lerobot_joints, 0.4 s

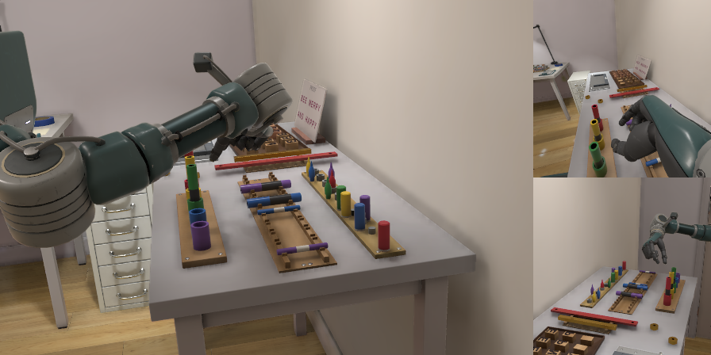R joints 65 45 -60 92 126 -73 -17, 474 -38 941, -54 39 -74, 41 90 17, 15, tips 15 26 124, 15 68 125, 6 44 74, -10 40 66, -21 39 60. Torso joints 596. Base. Camera 526 -985 1177, 3 95 -30, 100 -5 -7
{"j1.pos": 65.0, "j2.pos": 45.4, "j3.pos": -59.7, "j4.pos": 92.0, "j5.pos": 126.4, "j6.pos": -72.8, "j7.pos": -17.4, "grip.pos": 15, "thumb_x.pos": 14.7, "thumb_y.pos": 26.2, "thumb_z.pos": 124.5, "index_x.pos": 15.4, "index_y.pos": 67.6, "index_z.pos": 125.3, "middle_x.pos": 5.8, "middle_y.pos": 44.0, "middle_z.pos": 73.7, "ring_x.pos": -9.8, "ring_y.pos": 40.0, "ring_z.pos": 66.1, "little_x.pos": -21.4, "little_y.pos": 39.1, "little_z.pos": 59.6, "t1.pos": 596.1, "forward.pos": 0.0, "left.pos": 0.0, "turn_left.pos": 0.0}

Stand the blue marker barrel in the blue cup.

{"j1.pos": 68.1, "j2.pos": 40.7, "j3.pos": -61.0, "j4.pos": 89.8, "j5.pos": 116.5, "j6.pos": -74.0, "j7.pos": -27.5, "grip.pos": 15, "thumb_x.pos": 14.7, "thumb_y.pos": 26.8, "thumb_z.pos": 124.8, "index_x.pos": 15.2, "index_y.pos": 68.0, "index_z.pos": 125.3, "middle_x.pos": 5.7, "middle_y.pos": 44.0, "middle_z.pos": 73.8, "ring_x.pos": -9.9, "ring_y.pos": 39.9, "ring_z.pos": 65.6, "little_x.pos": -20.7, "little_y.pos": 39.2, "little_z.pos": 59.2, "t1.pos": 596.1, "forward.pos": 0.0, "left.pos": 0.2, "turn_left.pos": 0.0}
